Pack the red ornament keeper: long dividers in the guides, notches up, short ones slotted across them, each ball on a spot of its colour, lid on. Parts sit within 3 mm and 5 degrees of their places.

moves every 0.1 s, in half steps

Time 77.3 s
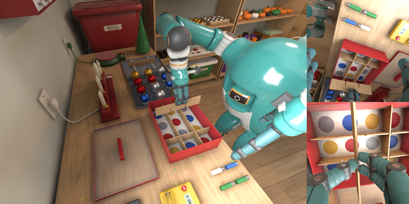C543 R525600353509599489529487405000t500492645i512507647m488507647e516550434 L560581300485597521419500441126t500575645i512426647m488426647e640530265

R513516462e502500464
R504518485
hold
hold
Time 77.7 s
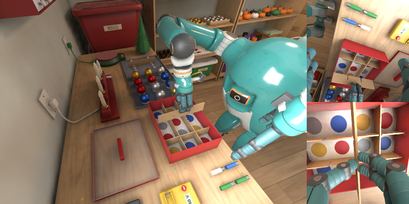C543 R527603348509599489529487405000t500492645i512507647m488507647e516550429 L560581300485597521419500441126t500575645i512426647m488426647e640530265

hold
R502502501497498500500t500511496i500490495m500490495
R503506500497496500500
R498510499
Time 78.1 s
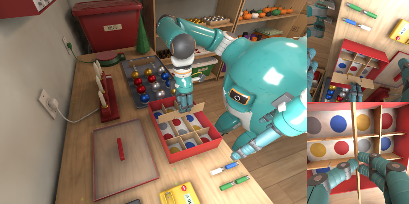C543 R527603348509599488530486406000t500492645i512507647m488507647e515551430 L560581300485597521419500441126t500575645i512426647m488426647e640530265

R495510496
R494512498
R497514500499500502500
R502514501498500503500
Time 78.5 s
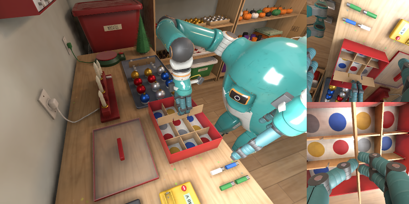C543 R526606348508599488531486406000t500492645i512507647m488507647e515552430 L560581300485597521419500441126t500575645i512426647m488426647e640530265

R506512502498500506500
R504512501498500506500
R502512501
R500510500499500502500
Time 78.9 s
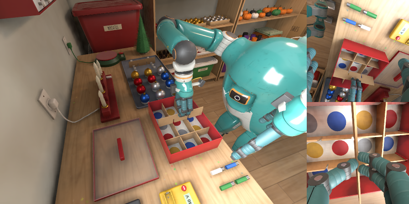C543 R527609348505599486531485406000t500492645i512507647m488507647e515553431 L560581300485597521419500441126t500575645i512426647m488426647e640530265

R500504500
hold
hold
R501502498504502501500
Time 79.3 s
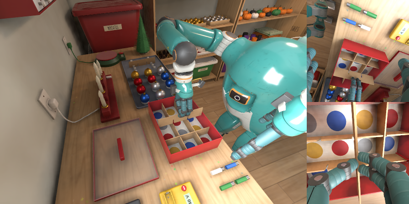C543 R527609348505599486531485406000t500492645i512507647m488507647e515553431 L560581300485597521419500441126t500575645i512426647m488426647e640530265

R501508498506502502500
R500512500
R500518500503500500500
R500526500
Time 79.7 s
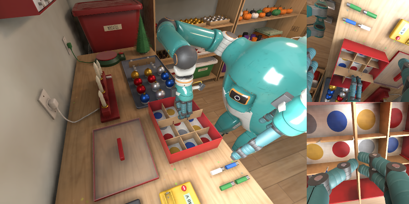C543 R527612348504599489530489405000t500492645i512507647m488507647e515554429 L560581300485597521419500441126t500575645i512426647m488426647e640530265

R500534500500500500500
R500534500e497510500
R502534501
R500526500
